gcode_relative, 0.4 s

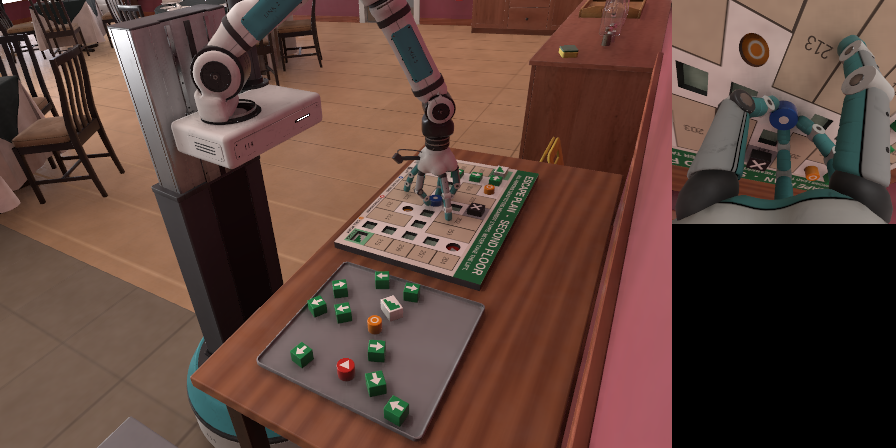R 454 301 35, 0 0 -100, 40 91 0, 31, tips 0 -23 147, 89 -29 145, 14 19 146, -14 19 147, -89 -29 145. Base. Camera 956 -676 689, -55 63 -55, 78 61 -9

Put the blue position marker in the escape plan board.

G91 G1 X0.1 Y-0.3 Z4.0 A0.0 B0.0 C0.0 S36.7
M100 (thumb) 0.0 -11.7 3.0
M100 (middle) 4.2 8.2 2.3
M100 (ring) -6.1 9.6 3.3
